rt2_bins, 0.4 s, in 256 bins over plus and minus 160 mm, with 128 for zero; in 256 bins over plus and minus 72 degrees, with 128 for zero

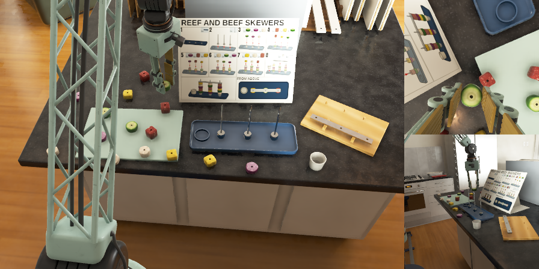R 776 -29 112, 3 0 -100, -87 49 -2, 40. Camera -220 -251 1018, 65 6 -76, 9 -100 -1

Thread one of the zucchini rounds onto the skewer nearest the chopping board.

0 87 71 156 128 127 103 202
